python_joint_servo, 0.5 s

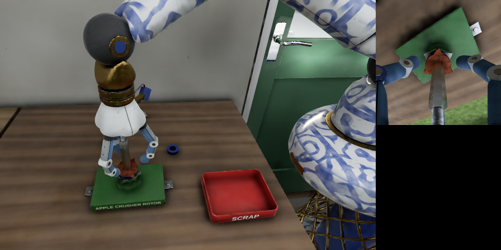R joints 28 60 53 77 -48 66 -89, 620 14 103, 0 0 -100, -49 87 0, 58, tips 0 -37 146, 32 18 147, -32 19 147. Torso joints 568. Base. Camera 562 390 478, -15 -78 -61, -99 14 6
arm.servo_j([0.489, 1.039, 0.924, 1.350, -0.846, 1.159, -1.559])
arm.gripper.move(0.058)
arm.move_thumb(0.000, -0.037, 0.146)
arm.move_index(0.032, 0.018, 0.147)
arm.move_middle(-0.032, 0.019, 0.147)
torso.move(0.568)
base.move(0.000, 0.000, 0.000)

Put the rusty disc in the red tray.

arm.servo_j([0.482, 1.064, 0.902, 1.359, -0.863, 1.121, -1.549])
arm.gripper.move(0.051)
arm.move_thumb(0.000, -0.033, 0.146)
arm.move_index(0.028, 0.016, 0.147)
arm.move_middle(-0.028, 0.016, 0.147)
